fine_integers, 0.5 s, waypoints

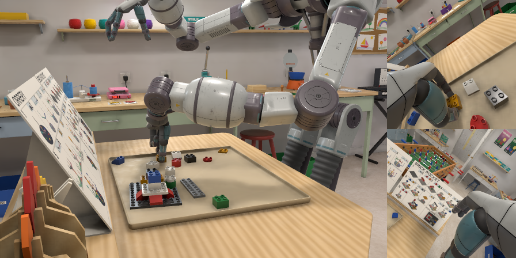R 650 -300 427, 0 0 -100, 100 0 0, 119, tips 21 -14 152, 30 130 154, 6 130 155. L 649 0 28, 0 0 -100, 12 99 0, 12, tips 21 -36 153, 24 -81 154, 9 -54 84. Camera 1064 1140 390, -42 -88 -22, -90 43 -1
65021,-30033,42739,22179,22210,-35,11900,2130,-1356,15192,2994,12959,15360,574,13028,15451,64913,-2,2758,1948,31334,48,1154,2134,-3578,15259,2434,-8139,15447,870,-5406,8368

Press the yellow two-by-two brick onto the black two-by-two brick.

65024,-30028,42733,22178,22212,-36,11900,2124,-1353,15192,2996,12954,15362,572,13022,15453,65127,425,4356,1406,31368,48,0,2384,-5843,14564,2721,-5875,14737,873,-5610,7828
